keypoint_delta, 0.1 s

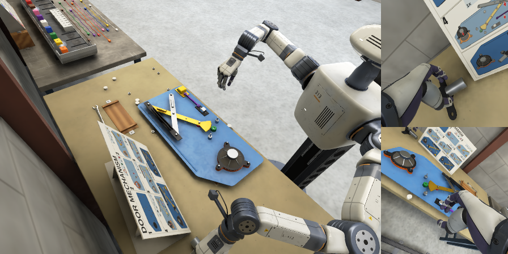R 217 662 821, 0 100 0, -77 0 -63, 26, tips 14 26 124, 24 67 125, 6 67 125, -10 40 66, -21 39 60. L 90 777 121, 0 100 0, 78 0 63, 48, tips 15 -15 124, 24 -78 125, 6 -79 125, -10 -40 66, -22 -39 60. Base. Camera 826, 5 77 63, 100 -6 0

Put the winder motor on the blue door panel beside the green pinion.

R500500500503500503496500497t500499500i500500500m500500500r500500500l500500500 L499508501503499504496499498t500500500i500500500m500500499r500500499l500500500 B500500500
